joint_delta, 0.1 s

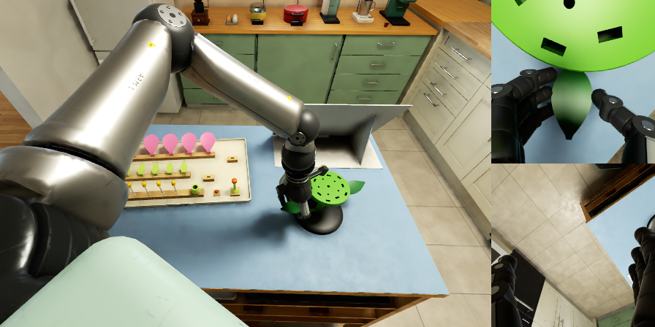R joints -11 146 19 103 -73 52 37, 464 -377 481, 0 0 -100, 0 100 0, 126, tips 0 -75 145, 23 74 147, 0 74 147, -23 74 147. L joints 103 28 -127 105 -52 0 -140, 520 135 103, 9 -8 -99, -56 -83 1, 42, tips 0 30 145, 23 -26 146, 0 -30 147, -23 -26 146. Torso joints 851. Base. Head 34 48. Camera 121 43 716, 56 37 -74, 55 -83 0

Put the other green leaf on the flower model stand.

L498501498504503491501485t500496499i500500500m500505499r500500500 B500500500 E500500
